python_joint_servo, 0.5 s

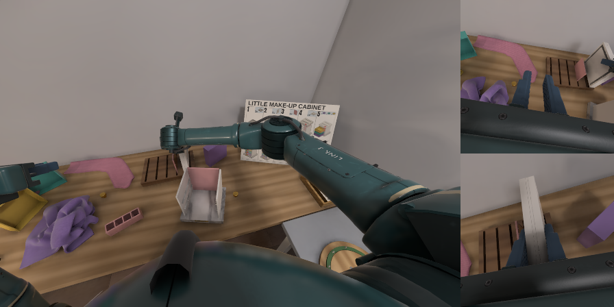R joints 78 0 -95 64 -145 66 82, 645 50 165, 72 -1 -69, -3 -100 -2, 24. L joints 18 15 27 133 32 -101 169, 465 354 301, 83 -8 -56, -10 -100 0, 20. Torso joints 455. Base. Head -15 44. Camera 109 -21 587, 69 -19 -69, -26 -97 0
right.servo_j([1.361, -0.006, -1.666, 1.109, -2.533, 1.147, 1.436])
right.gripper.move(0.024)
left.servo_j([0.316, 0.259, 0.470, 2.316, 0.567, -1.766, 2.952])
left.gripper.move(0.020)
torso.move(0.455)
base.move(0.000, 0.000, 0.000)
head.move(-0.261, 0.768)

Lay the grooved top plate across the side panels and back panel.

right.servo_j([1.486, -0.056, -1.343, 1.022, -2.027, 1.584, 1.449])
right.gripper.move(0.000)
left.servo_j([0.316, 0.259, 0.470, 2.317, 0.567, -1.766, 2.953])
head.move(-0.259, 0.768)
